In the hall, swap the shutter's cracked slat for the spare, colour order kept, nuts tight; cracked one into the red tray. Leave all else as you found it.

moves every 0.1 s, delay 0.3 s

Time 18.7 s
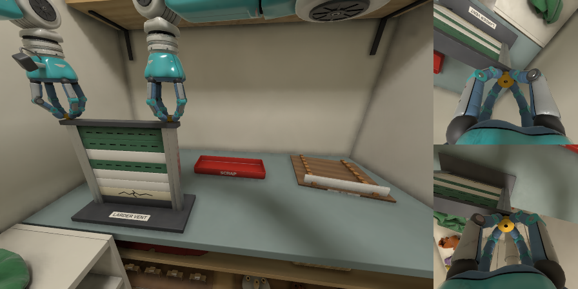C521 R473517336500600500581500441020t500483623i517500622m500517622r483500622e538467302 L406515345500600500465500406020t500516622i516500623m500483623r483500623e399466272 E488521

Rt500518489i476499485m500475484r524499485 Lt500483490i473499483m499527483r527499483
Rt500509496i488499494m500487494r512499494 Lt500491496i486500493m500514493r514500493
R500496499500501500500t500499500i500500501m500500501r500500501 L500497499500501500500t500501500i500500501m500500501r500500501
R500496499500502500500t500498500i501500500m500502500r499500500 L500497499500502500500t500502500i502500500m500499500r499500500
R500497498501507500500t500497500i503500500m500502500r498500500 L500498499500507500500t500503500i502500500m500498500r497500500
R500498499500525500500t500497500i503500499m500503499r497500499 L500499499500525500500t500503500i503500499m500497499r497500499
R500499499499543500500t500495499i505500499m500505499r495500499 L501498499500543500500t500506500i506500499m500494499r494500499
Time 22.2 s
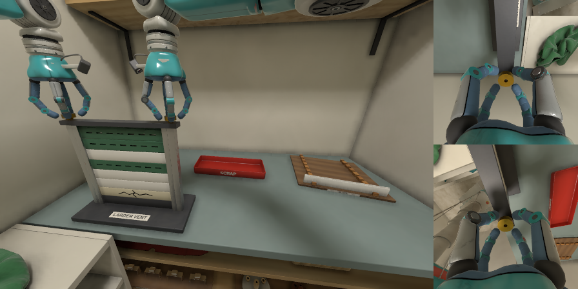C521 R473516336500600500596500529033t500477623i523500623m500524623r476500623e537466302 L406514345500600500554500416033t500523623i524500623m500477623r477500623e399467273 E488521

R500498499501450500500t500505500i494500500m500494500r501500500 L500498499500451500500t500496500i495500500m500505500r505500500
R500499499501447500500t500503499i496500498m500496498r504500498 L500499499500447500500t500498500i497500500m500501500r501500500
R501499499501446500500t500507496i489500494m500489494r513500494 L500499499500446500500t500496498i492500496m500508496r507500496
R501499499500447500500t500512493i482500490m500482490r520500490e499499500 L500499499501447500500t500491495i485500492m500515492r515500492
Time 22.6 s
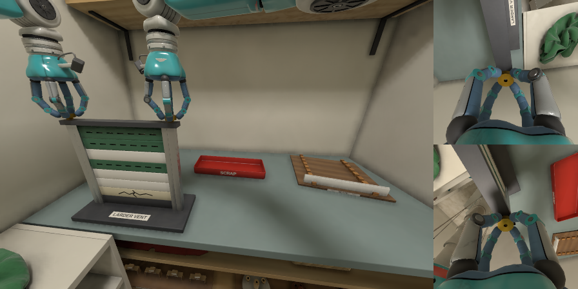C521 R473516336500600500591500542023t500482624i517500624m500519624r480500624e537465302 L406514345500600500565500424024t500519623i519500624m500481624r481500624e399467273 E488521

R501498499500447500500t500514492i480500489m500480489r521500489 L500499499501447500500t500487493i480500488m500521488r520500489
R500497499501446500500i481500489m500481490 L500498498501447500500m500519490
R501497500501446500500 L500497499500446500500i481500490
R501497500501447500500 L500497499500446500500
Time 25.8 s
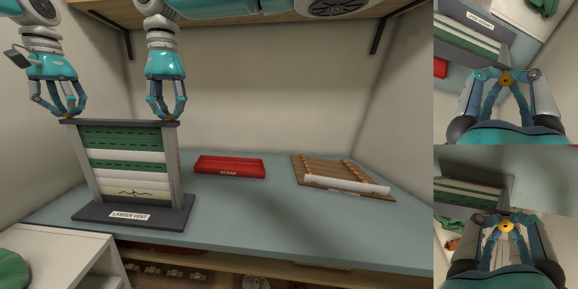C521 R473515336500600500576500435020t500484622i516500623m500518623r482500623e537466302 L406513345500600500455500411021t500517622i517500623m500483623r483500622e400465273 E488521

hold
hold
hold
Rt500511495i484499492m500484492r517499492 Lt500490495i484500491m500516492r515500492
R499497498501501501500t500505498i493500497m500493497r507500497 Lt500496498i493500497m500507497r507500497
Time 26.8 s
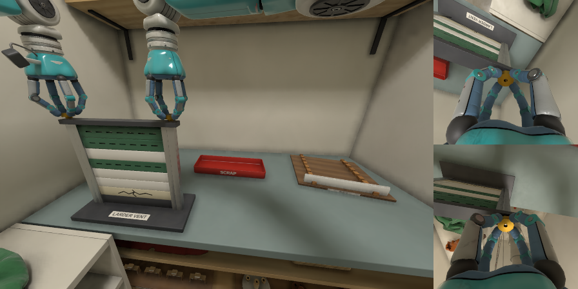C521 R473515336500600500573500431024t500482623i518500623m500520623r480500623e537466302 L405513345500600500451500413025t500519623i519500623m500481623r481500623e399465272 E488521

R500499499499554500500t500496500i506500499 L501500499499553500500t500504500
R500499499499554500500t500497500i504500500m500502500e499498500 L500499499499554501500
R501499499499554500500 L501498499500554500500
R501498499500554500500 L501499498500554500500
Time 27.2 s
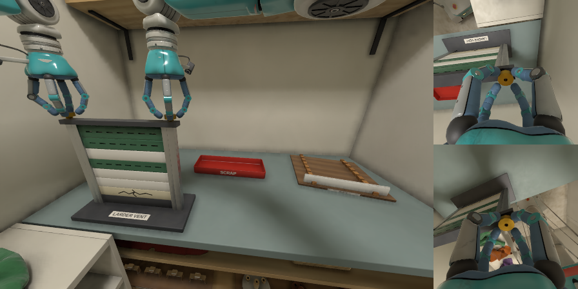C521 R473515336500600500519500402032t500478623i522500623m500523623r477500623e537466302 L405513345500600500409500458032t500522623i523500623m500477623r477500623e399465272 E488521

R500499499500554500500 L500499498500554500500
R500498499499554500500e498498500 L500498499500554500500
R500499499499554500500 L500498500500554500500
R501498499500554500500 L500498499500554500500
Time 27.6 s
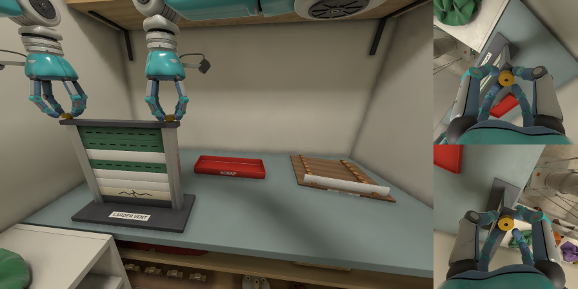C521 R473516336500600500442500419035t500476623i525500623m500525623r475500623e537467302 L406514345500600500407500537036t500524623i524500623m500475623r476500623e400466273 E488521

R501498499499554500500 L500499499500554500500
R500498499499554500500e499498499 L500499499500554501500
R500499499499554500500 L501499499500554501500
R500498499500554500500 L501498499500554500500
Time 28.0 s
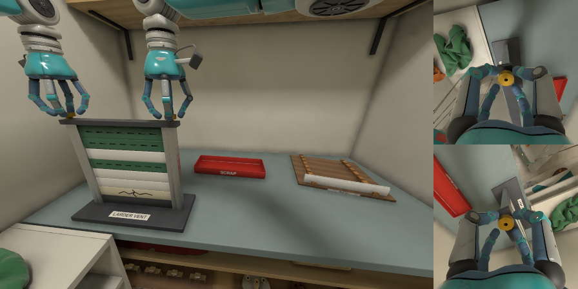C521 R473515336500600500401500486035t500476623i525500623m500525623r475500623e537466302 L405513345500600500463500593036t500524623i524500623m500475623r476500623e400466273 E488521

R501499499499554500500 L500498499499554500500
R500499498499554500500e499499500 L500499499499554500500
R500499499499554500500 L500499499500553500500
R500498499500554500500 L500498499500554500500
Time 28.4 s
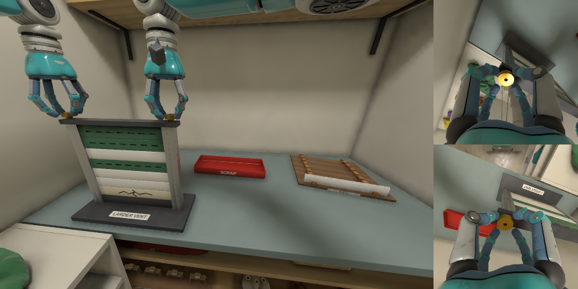C521 R473515336500600500429500571035t500476623i525500623m500525623r475500623e537466302 L405513345500600500552500586036t500524623i524500623m500475623r476500623e400466273 E488521

R501498499500554500500e499497501 L500498499500555500500
R501498499499554500500 L501498499500554500500
R500498499499554500500 L500499499500554500500
R500499499499554500500 L500498499500554500500
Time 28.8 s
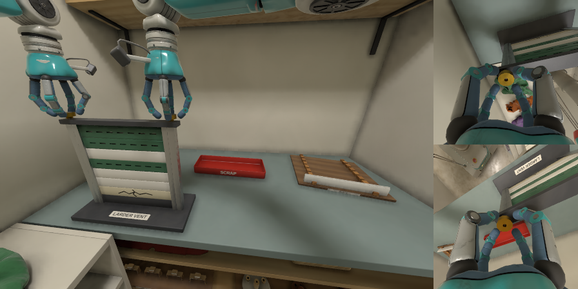C521 R473515336500600500493500600035t500476623i525500623m500525623r475500623e537465302 L405513345500600500595500531036t500524623i524500623m500475623r476500623e400466273 E488521

R500499499500554500500 L500498499500554500500
R501499499500554500500e502496500 L500498499499554501500
R501499498499554500500t500504500i495500500m500495500r504500500 L500499498499554501500t500497500i496500500m500504500r503500500
R500498499499553500500t500505500r505500500 L501499499500553500500i495500500m500505500r504500500
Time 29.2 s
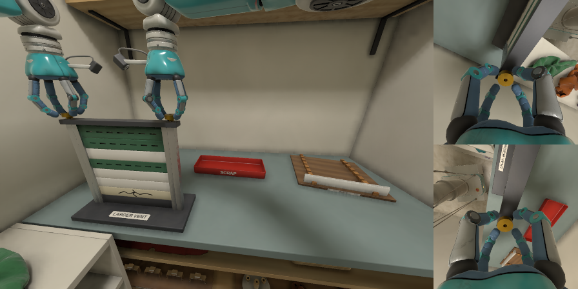C521 R473515336500600500568500574035t500476623i525500623m500525623r475500623e537465302 L405513345500600500588500452036t500524623i524500623m500475623r476500623e399466273 E488521

R500498499500546500500i494500500m500495500r505500500 L500498499500546500500t500496500i495500500m500505500r504500500
R500498499500510500500t500505500i494500500m500494500r505500500 L500498499500509500500t500496501i495500500m500505500r504500500
R501499499500469500500t500505500i494500500m500494500r505500500 L501498499500469500500t500496501i495500500m500505500r504500500
R500499499501450500500i494500500m500499500r505500500 L501498499500451500500t500496500i499500500m500505500r504500500
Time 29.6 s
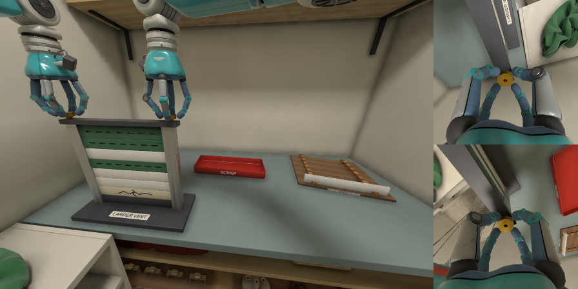C521 R473515336500600500600500503028t500479623i522500623m500521623r478500623e537464302 L405513345500600500527500404031t500522623i521500623m500478623r478500623e399466273 E488521

R500499499501447500500t500501500i498500499m500497499r502500499e499499500 L500499499501447500500t500495500m500501500r502500501
R500499499501446500500t500506497i491500495m500489495r510500495 L500499498501446500500t500496498i493500497m500507497r505500498
R500499499501446500500t500511494i484500491m500481490r517500491 L499499498500446499500t500492496i485500493m500514493r512500494
R500499499500446500500t500514493i480500489m500478488r521500489 L499499499500446499500t500490494i482500491m500518491r515500492
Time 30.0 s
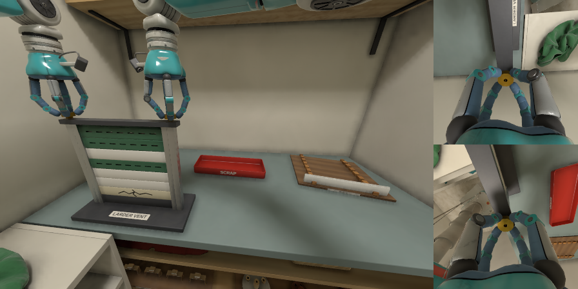C521 R473515336500600500589500545023t500483624i517500624m500519624r481500624e537465302 L406513345500600500565500424024t500519624i519500624m500481624r481500623e400466273 E488521

R500498499501446500500t500513493 L500498499500445500500t500489494i481500491m500519491r515500492
R500498499501446500500m500480489e500499500 L500498498501446500500t500488494i481500490m500519490r516500491
R500498500501446500500i482500490 L500498498501447500500t500487493i480500489m500520489r518500490
R500498500501446500500 L500498498500446500500
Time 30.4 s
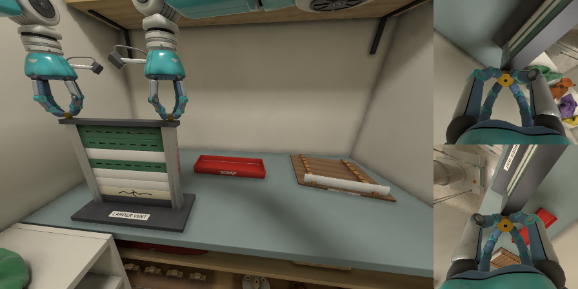C521 R473515336500600500529500596020t500483623i516500623m500517623r482500623e537465302 L406513345500600500600500495022t500517623i518500623m500482623r483500623e400466273 E488521

R500498500501447501500 L500498499500446500500r517500491
R500498500501446500500 L500498499500446500500
R500497500501446500500e500498499 L500497498500446500500
R500498500501446500500 L500497498500446500500
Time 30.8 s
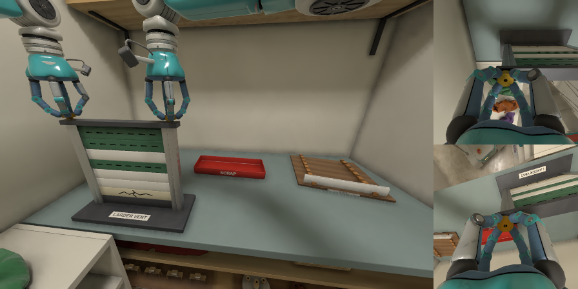C521 R473516336500600500442500582020t500483623i516500623m500517623r482500623e537466302 L406514345500600500565500576021t500517623i517500623m500483623r483500622e399466273 E488521

R500497500501446500500 L500498498501446500500
R500497500501447500500 L500498498501446500500
R499498500501447501500 L500497498500446499500
R499497500501446501500e499497500 L500497498500446500500
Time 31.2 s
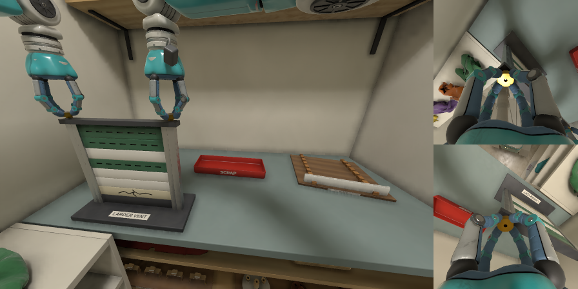C521 R473515336500600500401500514020t500483623i516500623m500517623r483500623e537466302 L405513345500600500490500599021t500517623i517500623m500483623r483500622e399466273 E488521

R499497500501446500500 L500498498500446500500
R499497500501446500500 L500497498501447500500
R499497500501446501500 L500497498500447500500
R499497500501446501500 L500497498500446500500
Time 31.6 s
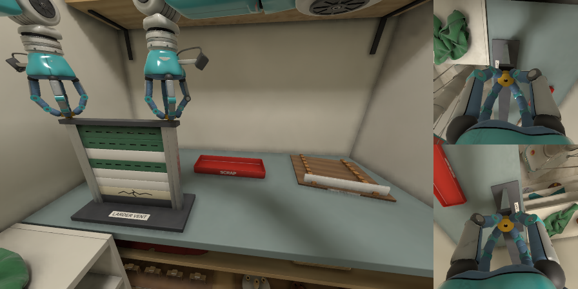C521 R473515336500600500416500446020t500483623i517500623m500517623r483500623e537466302 L405513345500600500427500569021t500517623i517500623m500483623r483500622e399465273 E488521

R499497499501446501500 L500497498500445500500
R499497499501446500500e499498499 L500497498501446500500
R499497499501447500500 L500497498501447500500
R499497499501447501500 L500497498501446499500
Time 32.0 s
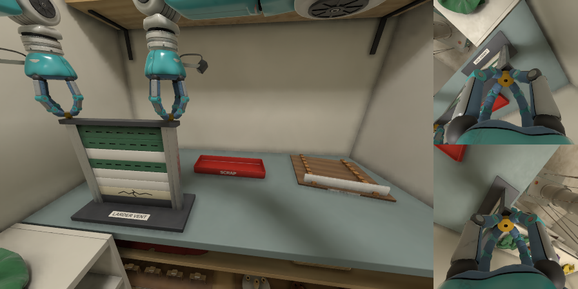C521 R473515336500600500481500402020t500484623i517500623m500517623r483500623e537466302 L405513345500600500400500495021t500517623i517500623m500483623r483500622e400465273 E488521

R499497499501449501500 L500497499500450499500
R499497499501468500500 L500497499500469500500
R499497499500489500500 L500497498500489500500
L500497498500498500500
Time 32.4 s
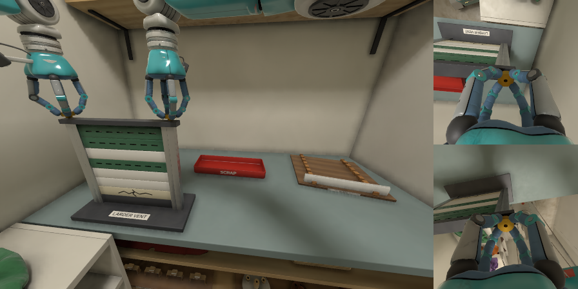C521 R473515336500600500564500423020t500484623i516500623m500517623r483500623e537467302 L405513345500600500441500419021t500517623i517500623m500483623r483500622e399465272 E488521

hold
R500498499500500500500
hold
hold
hold
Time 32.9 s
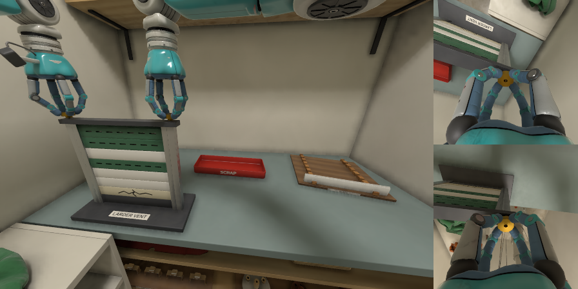C521 R473515336501600499572499431020t500484623i516500623m500517623r483500623e537467302 L406513345500600500449500414021t500517622i517500623m500483623r483500622e400465272 E488521

R500498499500500500500
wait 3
Ri482499491m500481490r519499490 Lt500488494i482500491m501519490
R500498499501501501500t500506497i491500496m500490496r509500496 Lt500494497i491500496m501509496r509500496
R500497499501502501500t500499500i500500501m500500501r500500501 L500497499500501500500t500501500i500500501m500500501r500500501
R499497499500504500500t500498500i502500500m500501500r498500500 L500497499500502500500t500502500i502500500m500499500r498500500
R499498499500508500500t500497500i503500500m500503500r498500500 L500498499500507500500t500503500i503500500m500498500r497500500
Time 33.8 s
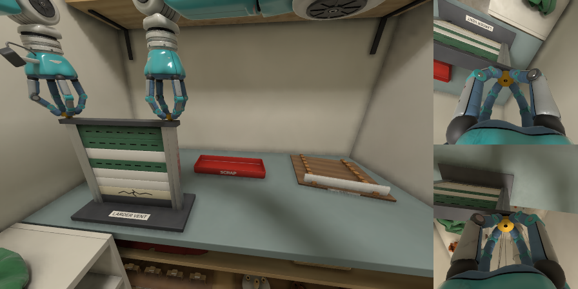C521 R473515336501600499572499431020t500484623i516500623m500517623r483500623e537467302 L406513345500600500449500414021t500517623i517500623m500483623r483500622e400465272 E488521

R499499499500525500500t500496500i504500499m500503499r497500499 L500499499500525500500t500503500i503500499m500497499r496500499
R500499499500543500500t500495500i506500499m500505499r495500499 L501499498500544501500t500504500i505500499m500495499r495500500
R501499498500552500500t500496500i505500500m500505499 L501499498500552501500t500504500
R501498498499553500500t500497500r497500500 L500499499500553500500
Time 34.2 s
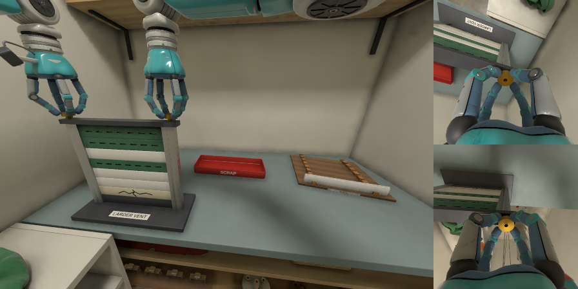C521 R473515336500600500558500418027t500480623i520500623m500521624r480500623e537467302 L405513345500600500435500424027t500520623i520500623m500480623r480500623e400465273 E488521

R500498499499553500500m500501500e499498499 L500499499499554500500
R500499499500553500500 L500498499499554500500
R500498499500554500500 L500498499500554500500t500501500
R501499499499554500500 L501499499500553500500
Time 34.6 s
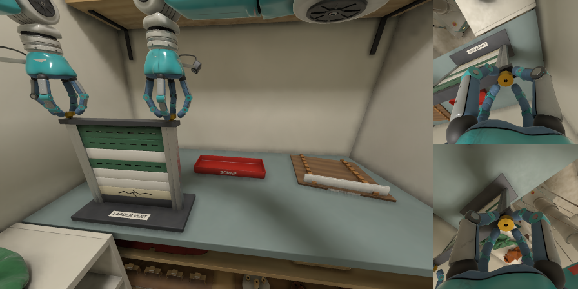C521 R473515336500600500483500401036t500476623i524500623m500525623r476500623e537467302 L405513345500600500400500493035t500524623i524500623m500476623r476500623e400465273 E488521

R500499499499553500500e500497499 L500499499500553500500
R500499499499554500500 L500499499500554500500
R501498499500554500500 L500498499500554500500
R500498499500553500500 L500498499500554501500
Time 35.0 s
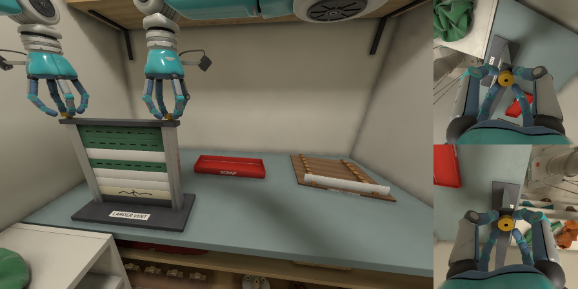C521 R473515336500600500423500436036t500476623i524500623m500525623r476500623e537467302 L406513345500600500420500560036t500525623i524500623m500475623r476500623e400465273 E488521

R500498499499553500500 L501498499500553501500
R500499499499554500500 L500499499500554500500
R500499499499554500500 L500499499499554500500
R501499499499553500500e501497500 L500498499500553500500
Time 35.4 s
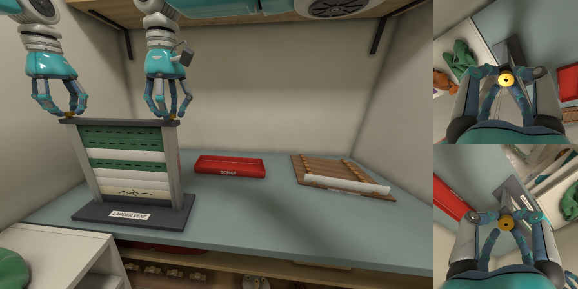C521 R473515336500600500402500521036t500476623i524500623m500525623r476500623e537466302 L405513345500600500498500600036t500525623i524500623m500475623r476500623e399465273 E488521

R501499499500553500500 L501498499500554500500
R500498499500554500500 L500499498500554500500
R500498498499554500500 L500499499499554500500
R500498499499554500500 L500498499500554500500
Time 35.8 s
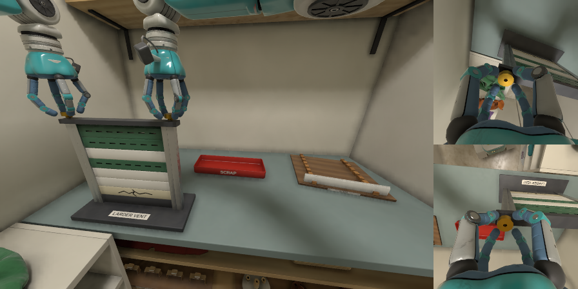C521 R473515336500600500440500580036t500476623i524500623m500525623r476500623e537466302 L405513345500600500564500577036t500525623i524500623m500475623r476500623e400465273 E488521

R500499499500553500500 L501498499500554500500
R500499499500553500500e501498500 L500499499500554500500
R501498499499554500500 L500499499500554500500
R501498499499554500500 L500498499500553501500
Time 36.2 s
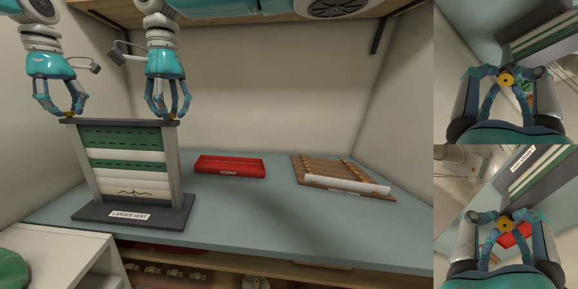C521 R473515336500600500516500599036t500476623i524500623m500525623r476500623e537466302 L405513345500600500600500507036t500525623i524500623m500475623r476500623e399466273 E488521

R500499499500553500500 L500498499500553501500
R500499499500553500500t500504500i496500500m500496500r504500500 L501498499499553500500t500497500i497500500m500503500r504500500
R500499499499553500500i495500500m500495500r505500500e501498499 L501498499499554500500t500496500m500504500r505500500
R500499499499546500500t500504500m500495500 L501498499500547500500i496500500m500504500
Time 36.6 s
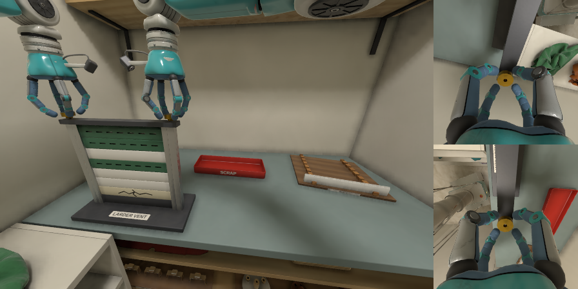C521 R473515336500600500583500556036t500476623i524500623m500525623r476500623e537466302 L405513345500600500574500432036t500525623i524500623m500475623r476500623e399466272 E488521

R500498499500509500500t500504500i495500500m500495500r505500500 L500498499500509500500t500496500i496500500m500504500r505500500
R500498498501469500500t500504500i495500500m500495500r505500500 L499499499500468500500t500496500m500504500r505500500
R501498499501450500500t500504500i495500500m500499500r505500500 L500499499501449500500t500496500i496500500m500504500r505500500
R500498499501446500500t500504501i499500500r501500500 L501498499501446500500t500496500i501500500m500499500r501500500
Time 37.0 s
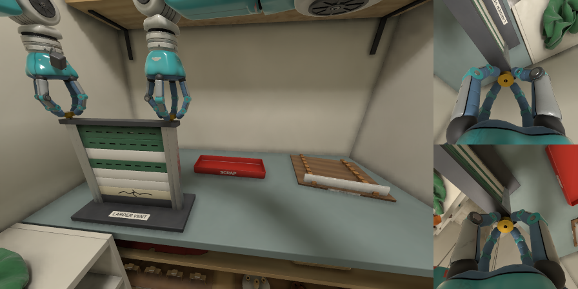C521 R473515336500600500600500492027t500480623i520500623m500520623r480500623e537466302 L406513345500600500514500401029t500521623i521500623m500479623r480500623e399466273 E488521

R500499499501446500500t500503498i494500497m500493497r506500497 L500499499500446500500t500496498i494500497m500507497r508500496
R501499500500447500500t500508496i487500493m500485493r514500493e501498499 L500499499500447500500t500492495i486500493m500514493r515500492
R501499500500446500500t500512492i480500488m500478488r521500488 L500499499501447500500t500488493i480500490m500521490r520500489
R500498500501446500500t500513493i480500489m500479489r521500489 L500498499501446500500m500519491
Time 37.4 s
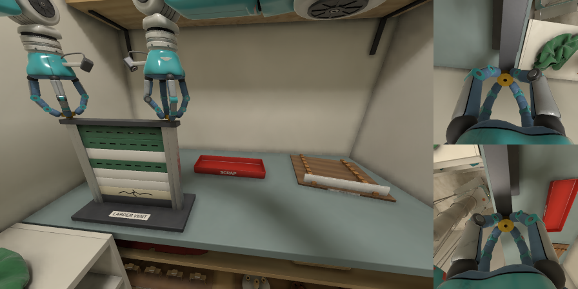C521 R473515336500600500579500561024t500483624i518500624m500520624r481500624e537467302 L405513345500600500577500436025t500518623i521500623m500480623r482500624e399466273 E488521

R500498500501446500500i481500490m500480490 L500498499501446500500
R500497500501446500500 L500498499500446500500t500490495i484500492m500515492r516500491
R500497500501446501500m500481490 L500498499500446499500t500493497i488500495m500512495r513500494
R500498500501446501500e501497501 L500498499501446500500t500492496i487500494m500512494
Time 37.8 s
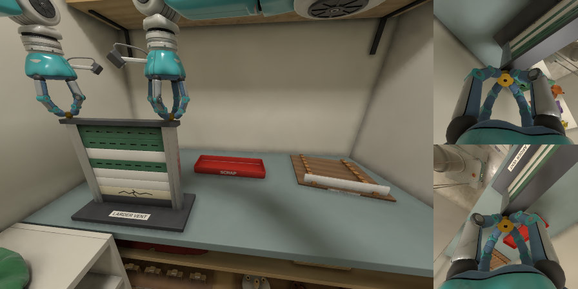C521 R473515336500600500511500599021t500483622i517500622m500518623r482500623e537466302 L405513345500600500599500511022t500517622i519500622m500482622r484500623e399466273 E488521

R500498500501446500500 L499497499501446500500t500492497i488500495
R499497500501446500500 L499498499501446500500
R499497500501446500500 L499498499500446500500t500491496i487500494r514500493
R499498500501446501500 L499498499500446500500t500490495i485500493m500514493r516500492
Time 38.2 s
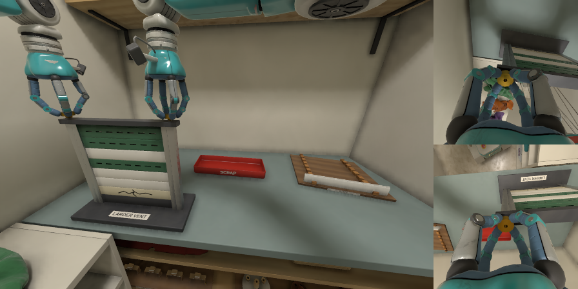C521 R473515336500600500436500576021t500483622i517500623m500518623r483500623e537466302 L406513345500600500561500580022t500518622i519500622m500482623r483500623e399466273 E488521

R499498500501447501500 L499498499500446500500t500488494i483500492m500516492r518500491
R499497500501447500500e499498499 L499498498501446500500i482500491m500517491r519500490
R499497500501446500500 L499498498501446500500
R499497500501446500500 L499498498500446500500
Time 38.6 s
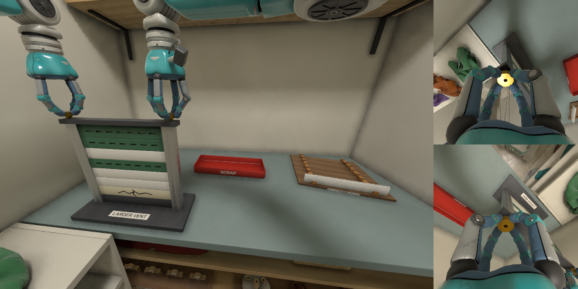C521 R473515336500600500400500506021t500483622i517500623m500518623r483500623e537467302 L406513345500600500484500599022t500518622i519500622m500482622r483500623e400465273 E488521

R499497499501446501500 L499498498500446500500
R499497499501446501500 L499498498500446500500
R499497499501447500500e499497499 L500497498500447500500
R499497499501446500500 L500497498500446500500
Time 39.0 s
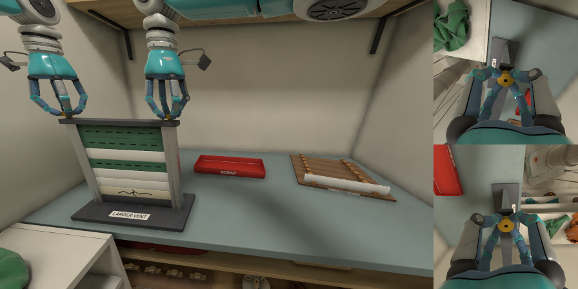C521 R473515336500600500435500424021t500483622i517500623m500518623r483500623e537467302 L405513345500600500412500547022t500517622i518500622m500482622r483500623e399465272 E488521

R499497499501446501500 L500498498500446499500
R499497499501447501500 L500498498501447500500
R499497499501446500500 L500497498500446500500
R499497499501449500500 L500497498500449500500
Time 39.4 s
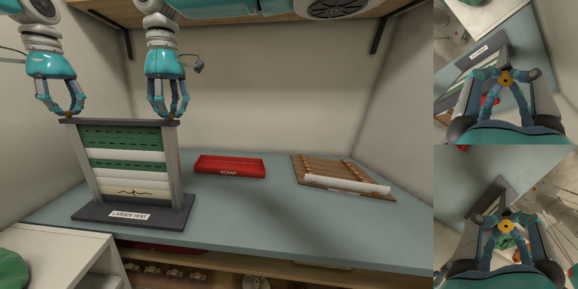C521 R473515336500600500499500400021t500484622i517500623m500518623r483500623e537467302 L405513345500600500402500479022t500517622i518500622m500482622r483500623e400465273 E488521

R500497499500469501500e502497500 L500498498500469500500
R500497499500489501500 L500498498501489500500
hold
Lt500490495i485501493m500515493r517501491
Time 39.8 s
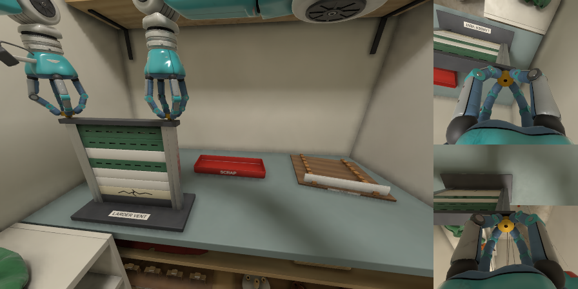C521 R473515336500600500569500428021t500484622i517500623m500518623r483500623e537467302 L405513345500600500445500417022t500517622i518500622m500482622r483500623e400464273 E488521

Rt500509495i485500493m500485493r515500492 Lt500492496i488501494m500513494r514501493
Rt500503499i495500498m500495498r506500498 Lt500497499i496500498m500504498r505500498
R500498499501501500500t500499500i501500500m500501500r499500500 L501497498500501500500t500501500i501500500m500499500r499500500
R500498499500503500500t500498500i502500500m500502500r498500500 L501498498500503500500t500502500i502500500m500498500r498500500
R500498499500507500500t500497500i503500500m500503500r497500500 L501498498500507500500t500503500i503500500m500497500r497500500
R500498498500524500500t500496500i504500500m500503500r496500500 L500498499499524500500t500504500i504500500m500497500r497500500
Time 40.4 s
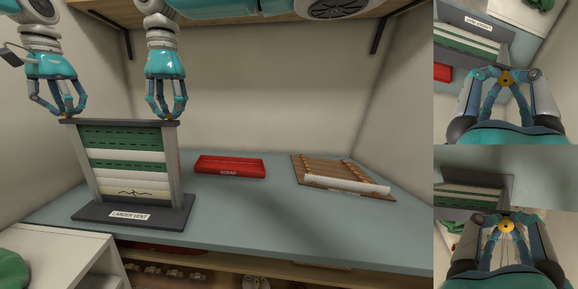C521 R473515336500600500570500429022t500483623i517500623m500519623r482500623e537467302 L405513345500600500446500416023t500518623i519500622m500481623r483500623e399464272 E488521

R500498498500542500500t500495501i505500500m500504500r495500500 L500498499499542500500i502500500
R501499499499550500500t500496500 L501498499500550500500t500503500i502500500m500498500r496500500
R500499499499551500500t500497500i503500500 L500499499500552500500m500498500
R500499499500551500500e501499500 L500499499500552500500t500502500i502500501
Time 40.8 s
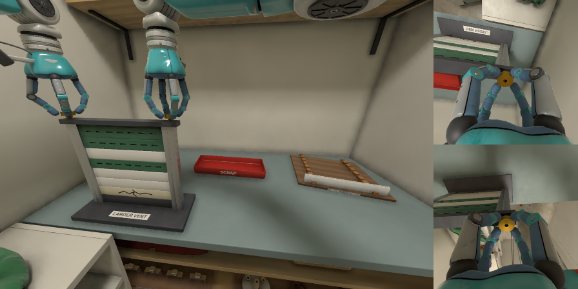C521 R473515336500600500541500409030t500479623i522500623m500523624r478500624e537467302 L405513345500600500420500440031t500522623i522500622m500478623r479500623e400464273 E488521

R500499499500551500500 L501499499500552500500
R501498499499552500500 L500498499500552500500
R500499499499552500500 L500498499500552501500m500499500
R500499499499552500500e499499500 L500499499500552501500
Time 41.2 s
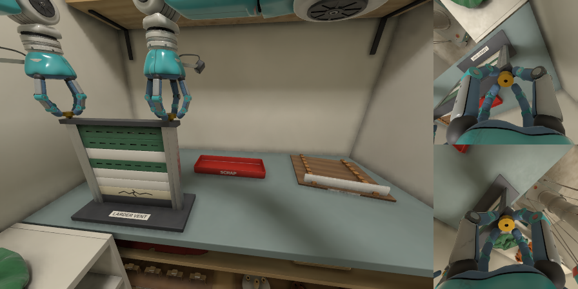C521 R473515336500600500475500403035t500476623i524500623m500525624r475500624e537467302 L406513345500600500400500504035t500524623i523500623m500476623r476500623e400465273 E488521

R500498499499551500500 L500499499499551500500
R501497499500551500500 L500498499499552500500
R501499498500551500500 L501498499500552500500
R501499499499551500500e501499500 L501498499500552500500
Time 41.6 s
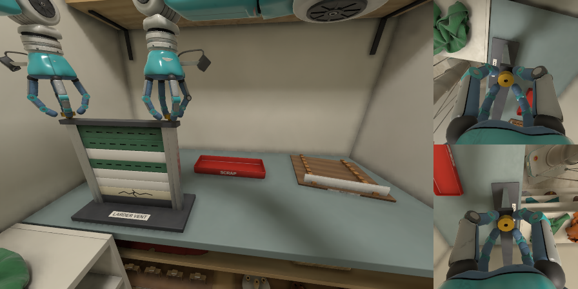C521 R473515336500600500410500457036t500476623i524500623m500525624r475500624e537467302 L405513345500600500439500579036t500525623i524500623m500475623r476500623e400465273 E488521

R500498499499552500500 L500499498500552500500
R500498499500552500500 L500498499500552500500
R500499498499551500500 L500498499500551500500
R500499499499551500500e499498499 L501498499500551500500
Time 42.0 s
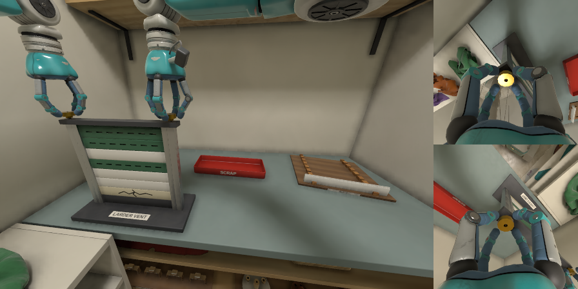C521 R473515336500600500403500523036t500476623i524500623m500525624r475500624e538467302 L406513345500600500503500600036t500525623i524500623m500475623r476500623e400465273 E488521

R500498499499551500500 L500499499500552500500
R500498499500552500500 L500499499500552500500
R501498499500552500500 L500498499500552500500
R501498499499552500500 L500498499500552501500
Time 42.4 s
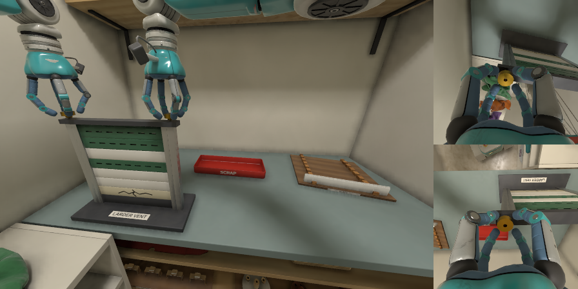C521 R473515336500600500447500585036t500476623i524500623m500525624r475500624e537466302 L406513345500600500573500569036t500525623i524500623m500475623r476500623e399465273 E488521

R500499499499551500500e500497499 L500499499500551501500
R500499499500551500500 L500499499499552500500
R500498499500552500500 L501498499499552500500
R500498499499551500500 L501498499500552500500
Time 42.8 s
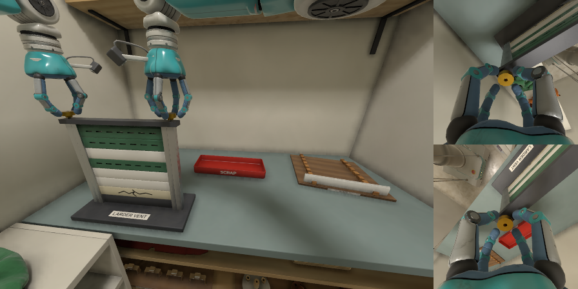C521 R473515336500600500522500598036t500476623i524500623m500525624r475500624e537466302 L405513345500600500600500498036t500525623i524500623m500475623r476500623e399465272 E488521

R500498499499551500500t500504500i496500500m500495500r505500500 L500498499500552500500t500497500i496500500m500504500r505500500
R500499499500552500500i495500500m500494499r506500499 L499499498500552500500t500496500i495500500m500505500
R500499499500544500500t500504500i495500500 L501498499500544500500i495500500r506500500
R501498499500507500500t500504500i495500500m500494500r506500500 L501498499500507500500t500496501i495500500m500505500r506500500
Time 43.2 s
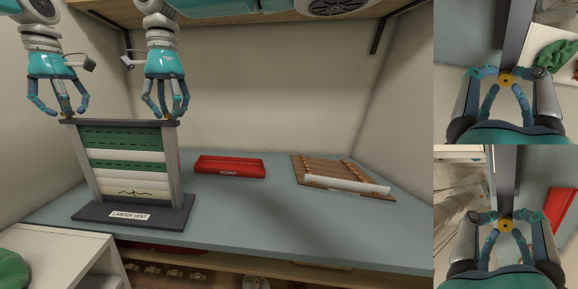C521 R473515336500600500589500546034t500476623i524500623m500524624r476500624e537466302 L405513345500600500562500421035t500524623i524500623m500476623r476500623e399466273 E488521

R500498499500468500500t500504500i495500500m500499500r501500500e499497499 L501498499500468500500t500496501i499500500m500505500r506500500
R500498499501449500500t500504500i495500500 L500498499500449500500t500496500m500501500r501500499
R500498499501446500500t500502499i495500498m500494497r506500497 L500498499500445500500t500494500i501500499r500500499
R501498499501446500500t500507496i489500494m500486493r515500493 L501498499501445500500t500496498i493500497m500505498r506500497
